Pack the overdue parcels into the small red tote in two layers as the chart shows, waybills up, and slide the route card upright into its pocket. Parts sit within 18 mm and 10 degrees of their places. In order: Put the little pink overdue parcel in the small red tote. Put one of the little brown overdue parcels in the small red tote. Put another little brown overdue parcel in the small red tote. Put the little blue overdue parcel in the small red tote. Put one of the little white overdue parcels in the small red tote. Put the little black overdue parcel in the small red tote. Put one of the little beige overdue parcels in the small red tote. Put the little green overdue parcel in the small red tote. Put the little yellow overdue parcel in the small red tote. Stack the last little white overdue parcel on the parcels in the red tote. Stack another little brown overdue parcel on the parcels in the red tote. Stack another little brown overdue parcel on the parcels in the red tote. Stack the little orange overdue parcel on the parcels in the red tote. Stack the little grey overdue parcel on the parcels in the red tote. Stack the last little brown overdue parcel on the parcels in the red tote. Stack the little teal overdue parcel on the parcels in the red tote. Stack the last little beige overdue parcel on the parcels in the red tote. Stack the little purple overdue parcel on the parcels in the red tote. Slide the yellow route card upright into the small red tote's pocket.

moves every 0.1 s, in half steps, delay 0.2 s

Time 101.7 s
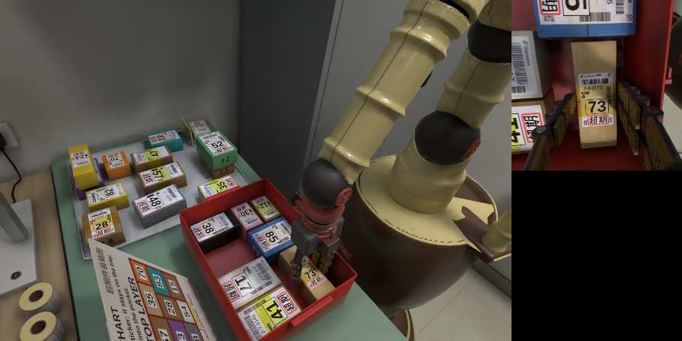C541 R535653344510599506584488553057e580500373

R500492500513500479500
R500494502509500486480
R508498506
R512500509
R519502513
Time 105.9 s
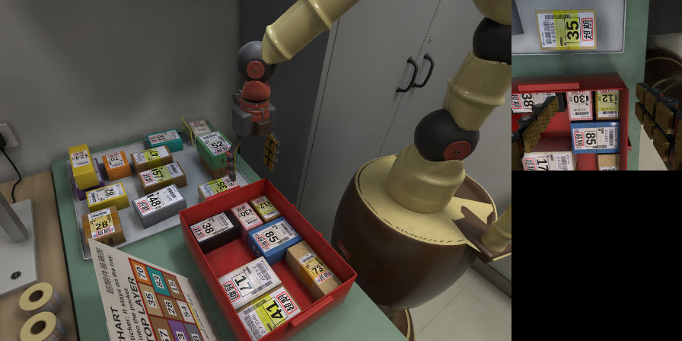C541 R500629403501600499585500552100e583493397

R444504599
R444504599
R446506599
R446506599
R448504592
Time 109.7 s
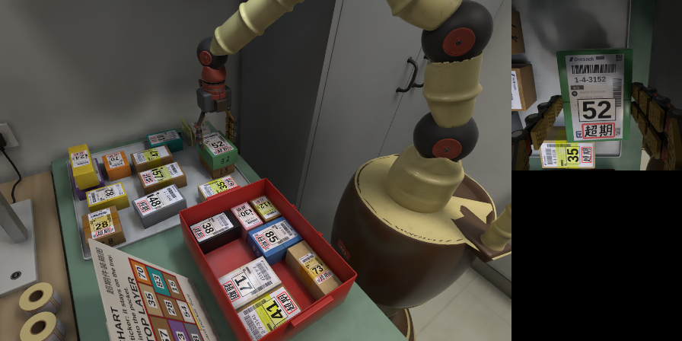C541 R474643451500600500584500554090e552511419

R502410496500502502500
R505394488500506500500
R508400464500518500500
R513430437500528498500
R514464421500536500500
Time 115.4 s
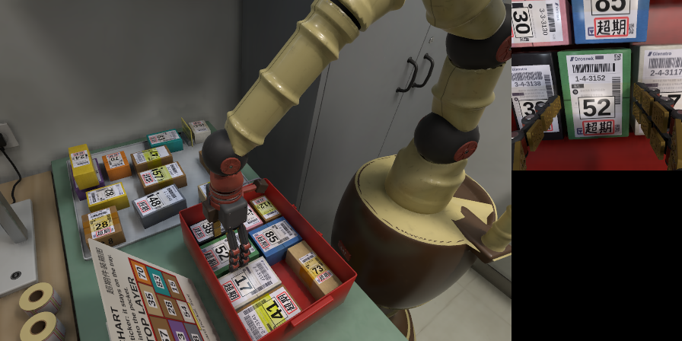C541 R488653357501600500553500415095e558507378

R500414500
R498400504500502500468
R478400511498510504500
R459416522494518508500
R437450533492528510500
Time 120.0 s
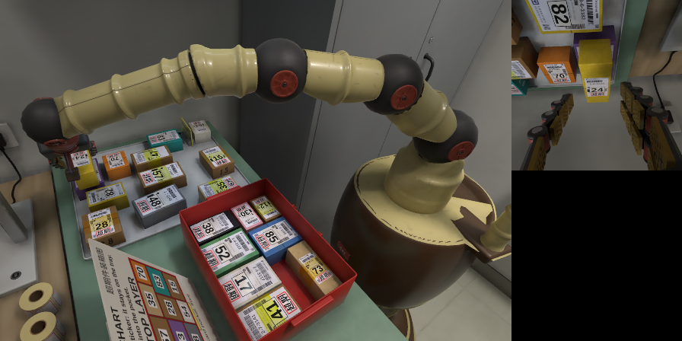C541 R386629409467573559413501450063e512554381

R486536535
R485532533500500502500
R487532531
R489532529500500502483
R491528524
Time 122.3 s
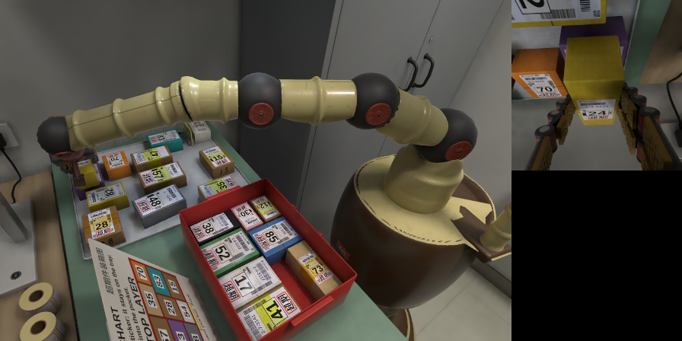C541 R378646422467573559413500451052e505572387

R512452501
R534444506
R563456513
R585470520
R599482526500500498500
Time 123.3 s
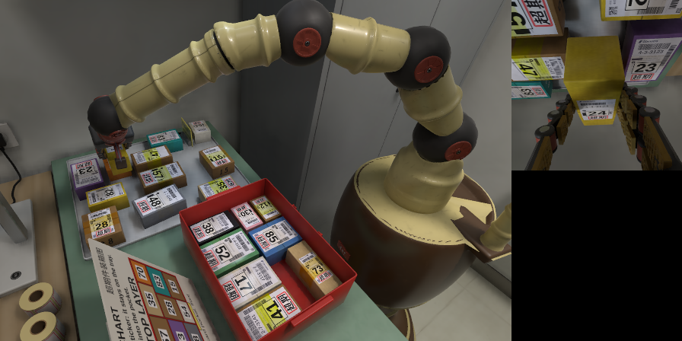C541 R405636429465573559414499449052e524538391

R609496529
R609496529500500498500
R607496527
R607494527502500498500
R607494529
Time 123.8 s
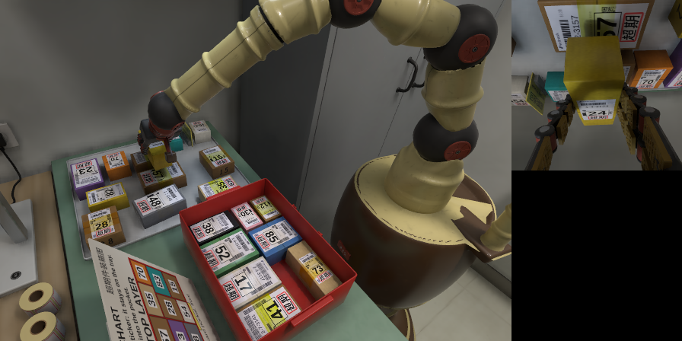C541 R432636436464573558415500448052e542523395

R609496529500500500500
R609496529500500500500
R605496527
R599498526502500498500
R577512519
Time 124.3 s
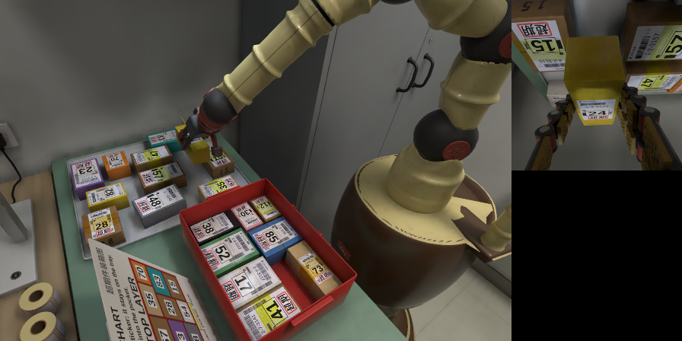C541 R460636443463573558415499447052e562514398

R545532512500500498500
R516542505
R504538502500500500514
R502522500500500500511
hold
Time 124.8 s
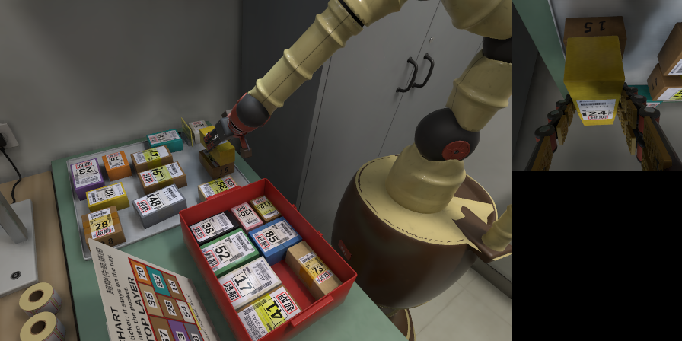C541 R476642447464573557416500446052e571514400

hold
Re448466502
hold
hold
hold
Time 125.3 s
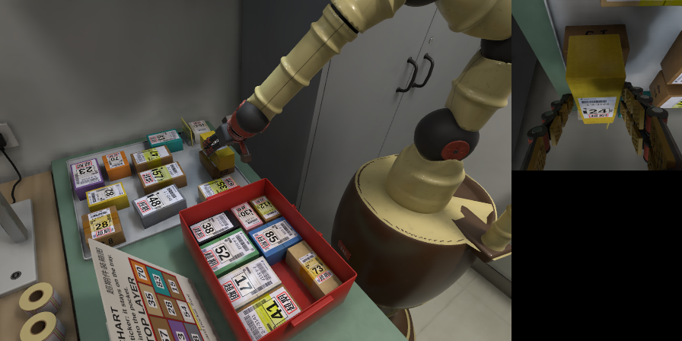C541 R476645447464574557416500446063e570516400

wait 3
R500496500
hold
hold
R502498498
hold
R508486492
R515470481498500498500
R513460483488500493500
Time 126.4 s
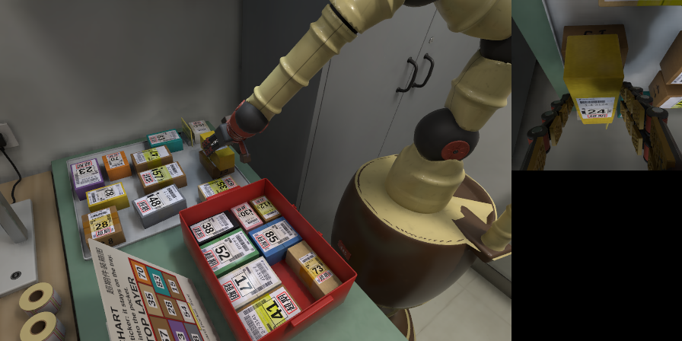C541 R475645447464574557416500446063e570516400

R506466496477500485500
R496472508469502481500
R493478512467502477500
R491478514465500478500
R493478514465500478500
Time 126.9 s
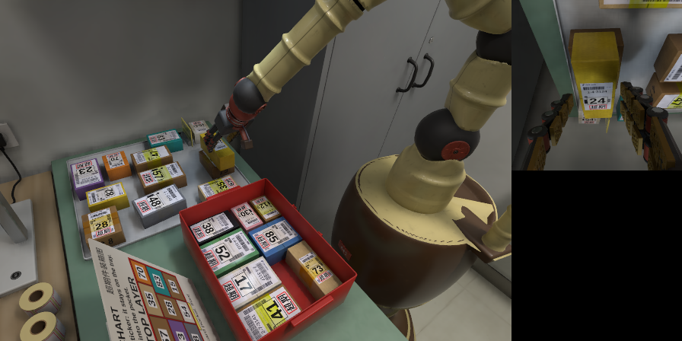C541 R477638445471583547415500447063e571506401

R495476514465500478500
R495476512465500478500
R494478510465500480500
R494480510469500481500
R496482508475500485500
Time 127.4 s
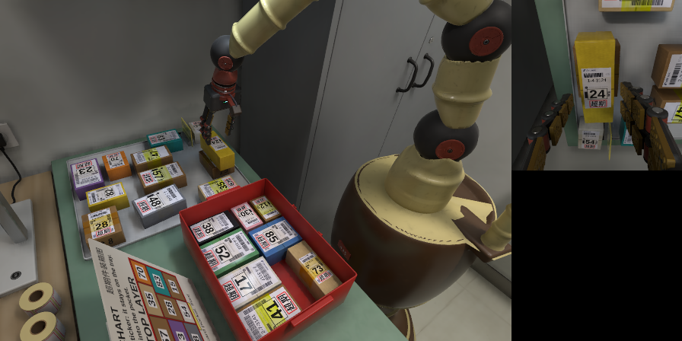C541 R475633449489597520415501447063e562501410

R498486506482500491500
R500490502490500494500
hold
hold
hold
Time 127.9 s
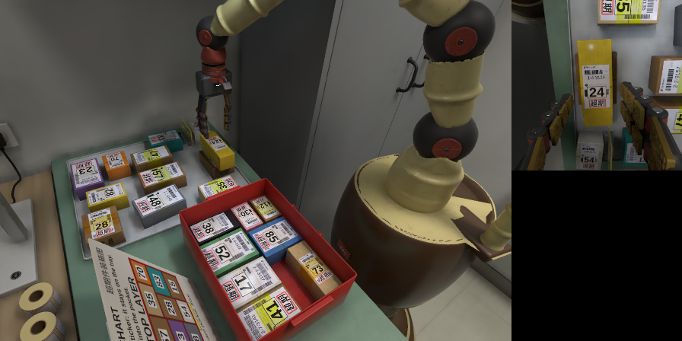C541 R473630451500600500416500446063e557504417

R504500500
R504514500
R506530498
R504542498500502500500
R502542498500502500483
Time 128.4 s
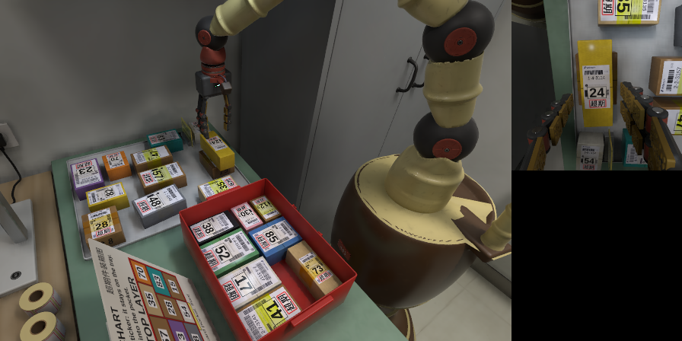C541 R474631450500600500416500446063e556505417

R504536498
R504526498
R504512498500500502500
hold
hold
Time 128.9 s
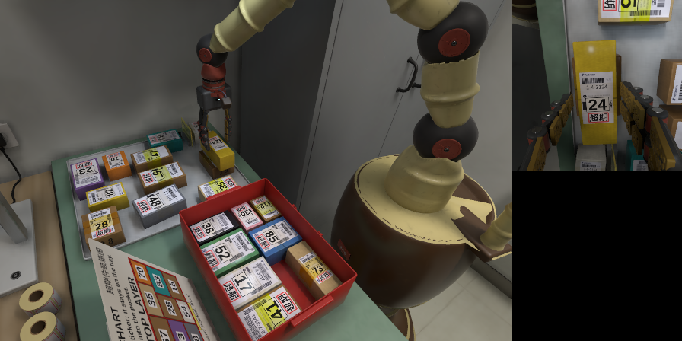C541 R474641450501600500415501447063e552509419

hold
hold
R502496500500500500493
R502496500500500500504
hold
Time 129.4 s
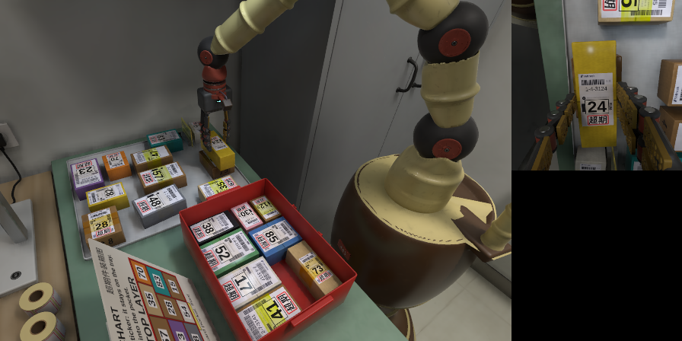C541 R474642450500600500415500447052e552509419

hold
R502472500
R502448498
R504414496
R509402488
R518404465
R531424439
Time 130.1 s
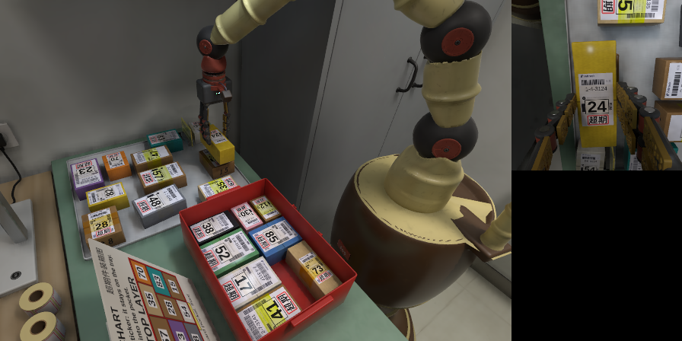C541 R474633450500600500415500447052e556505418

R542458414
R548482404
R551498398
R549500398
R549500398
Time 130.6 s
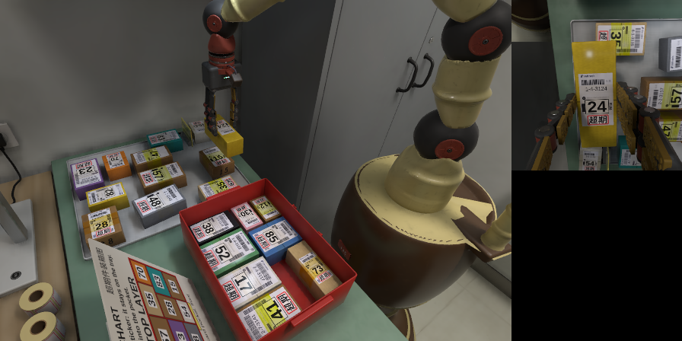C541 R482618434500600501415500447052e569496408

R551500398
R552498400
R552498400
R549500398
R549500398
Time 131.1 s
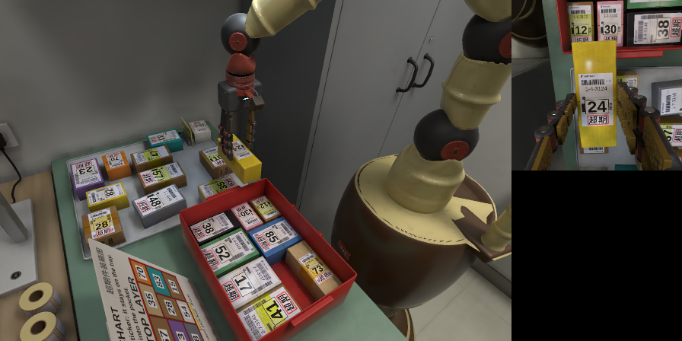C541 R494619409500600501415501447052e581491398

R550500400
R552500400
R552500400
R550500400
R550500400
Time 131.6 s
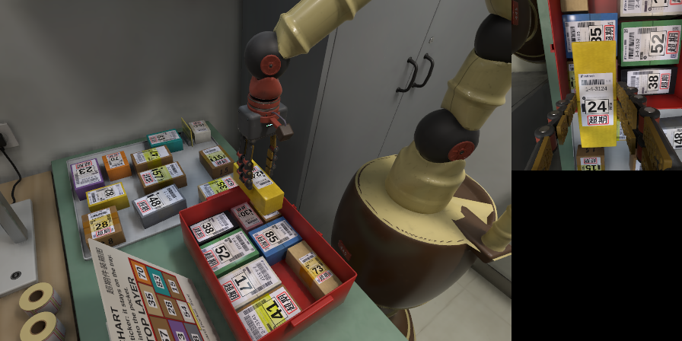C541 R506620383500600501415501447052e591489392

R550500400
R550500400
R548500402
R544500412
R539500424496502498500
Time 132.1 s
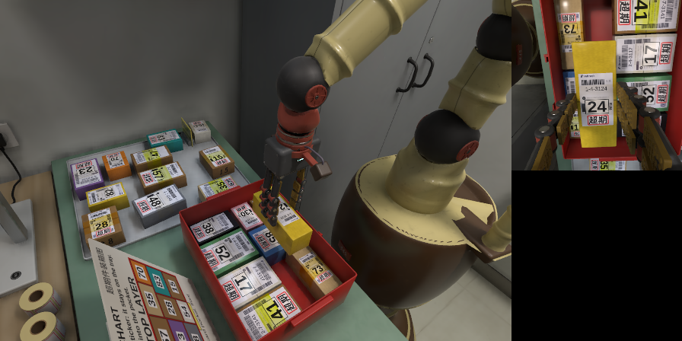C541 R519621357500600502415501447052e597489388

R527498443
R518498461
R509498482
hold
hold
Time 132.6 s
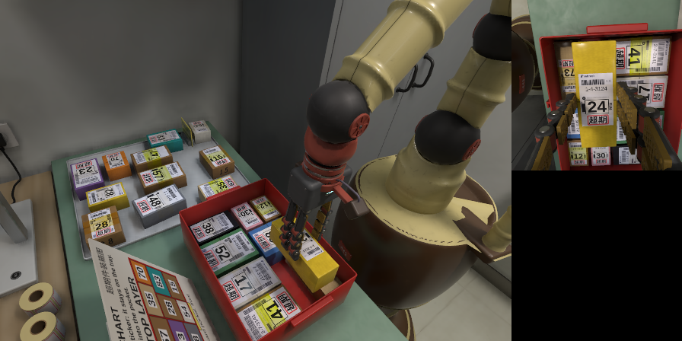C541 R527621339500600501415501448052e597489385

hold
hold
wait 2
R500496504
hold
R500496504
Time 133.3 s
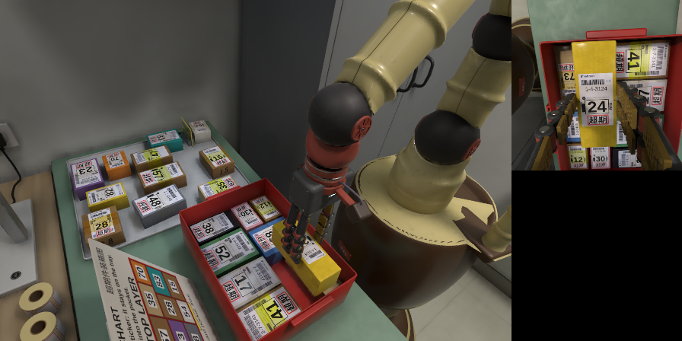C541 R528621338501600500415501448052e597489385

hold
hold
R504508504
R506520504
R506538504
R502550502
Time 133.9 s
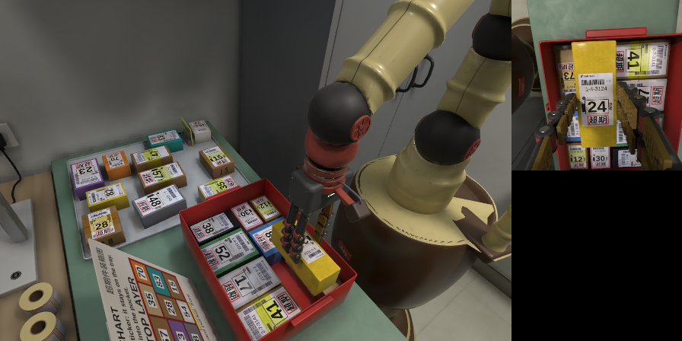C541 R528622339501600500415501448052e597489384

R502560502
R500562502
R500560504
R502560504
R502552502
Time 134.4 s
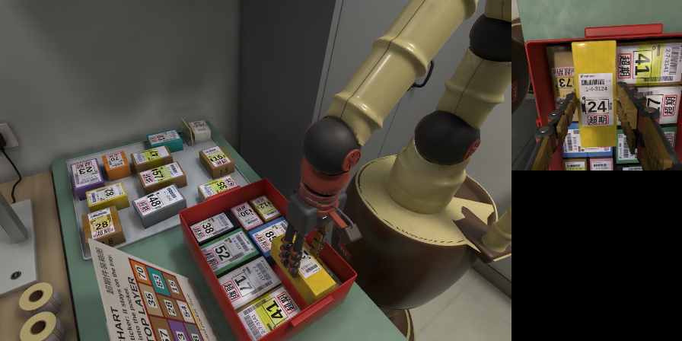C541 R528636339501600501415501448052e590492379

R502544500
R500532500
R502526502500500502514
R500512502498500502505
hold
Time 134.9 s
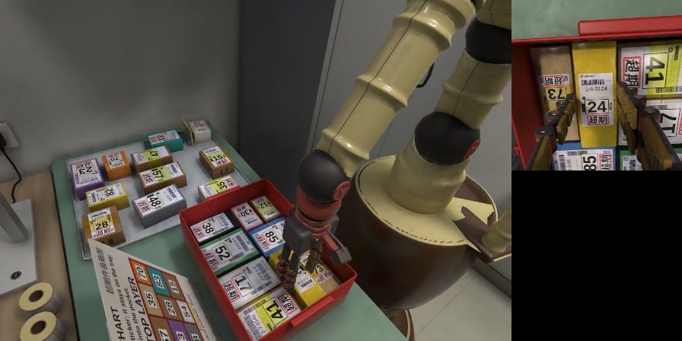C541 R528649339501600501415501448052e581497374

hold
hold
R502498502
hold
hold
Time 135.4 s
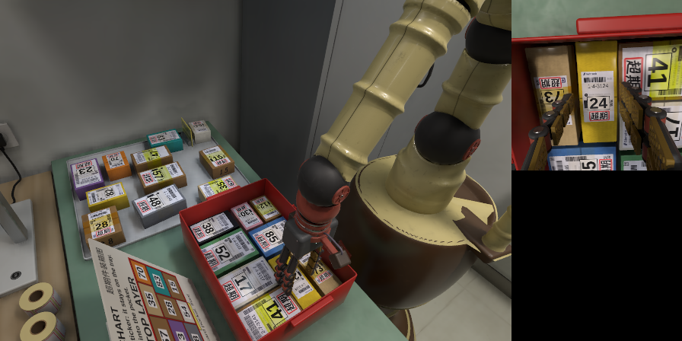C541 R528651339500600500415500448058e581498373

hold
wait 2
R500474502
R500446502
R500414502500500500500
R500398506502498498537
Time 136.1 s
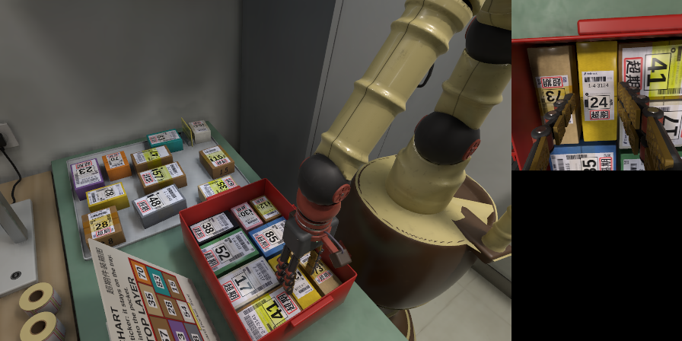C541 R528649339500600500415500448057e581497374

R489400525500492500500
R476416549500486498500
R464452580500480498500
R454482596502476498500
R451502606502474500500
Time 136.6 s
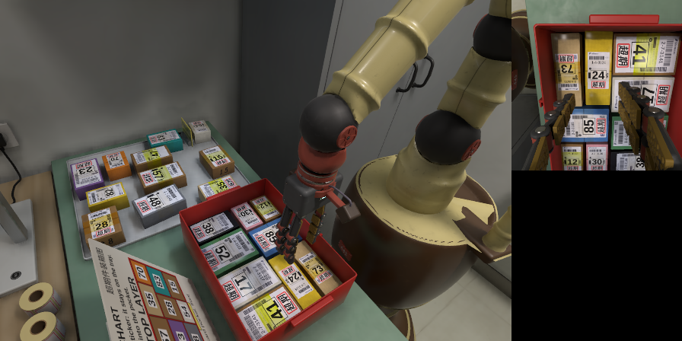C541 R525626345500600499418500442060e594490384

R451504606502472500500
R451504608502472500500
R451504608502472500500
R451504608502474500500
R451504606502474500500
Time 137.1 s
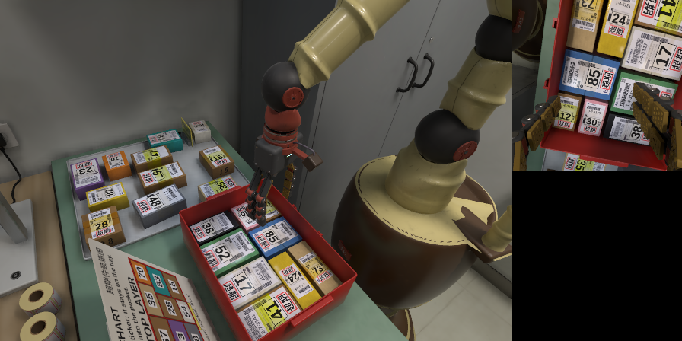C541 R512627370502600498434500425094e591490389

R451504606502472500500
R451504606502472502500
R451504608504472502500
R453504606504472500500
R451502606502472500500
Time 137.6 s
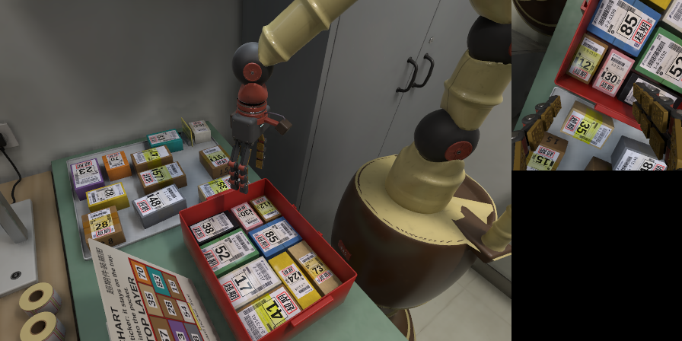C541 R499628397502600498454499411094e581493395

R451504606502474500500
R451504606502474500500
R453504604504472500500
R453502604504472500500
R453504604502472500500
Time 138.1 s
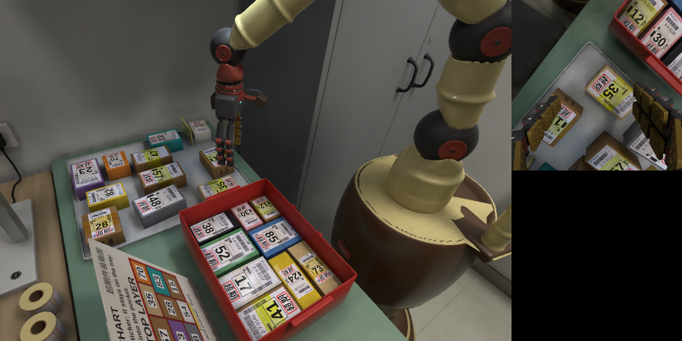C541 R487629423504600498477499403094e568497404

R451504604502474500500
R453504604502474502500
R453502602502472502500
R455502602502472500500
R453502602504472500500
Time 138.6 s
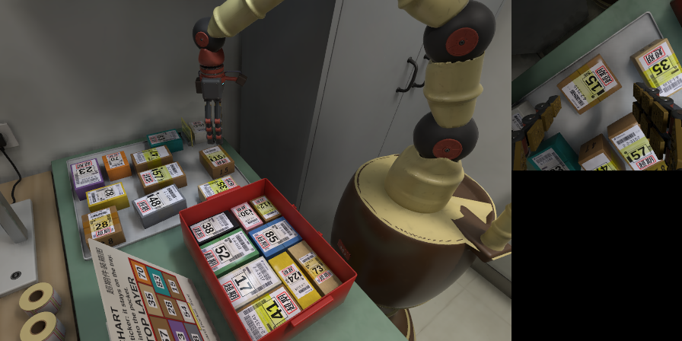C541 R474630450504600499501499400094e556505416

R451504602504474500500
R453504602502474502500
R455504602502474502500
R455506602502472500500
R456512596504474500500
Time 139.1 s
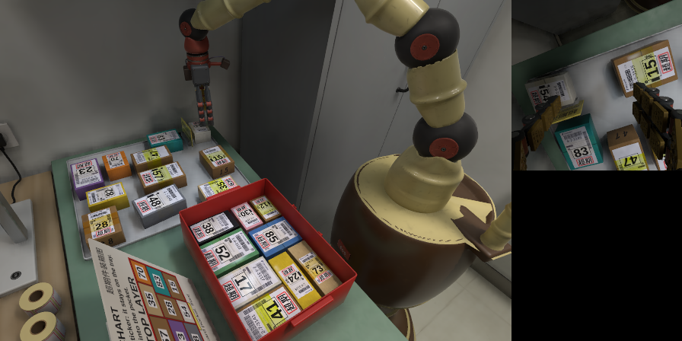C541 R461632476505600500525499403094e544517430

R465534576502480502500
R478550549502486502500
R491552522
R496538506
R502518498
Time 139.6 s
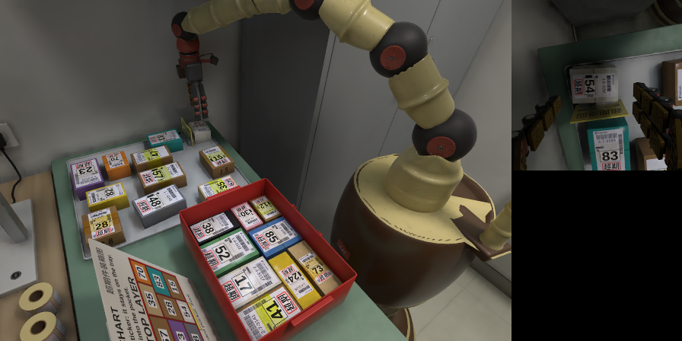C541 R452640495506600501542499409094e534534442

R504504498
hold
hold
hold
hold
R504496496
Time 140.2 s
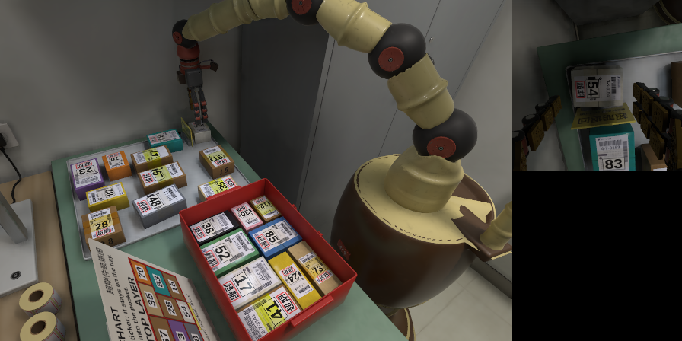C541 R452644496505600502542500409094e533536443

hold
R504496496
R504496498
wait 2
R504514500
R504532500
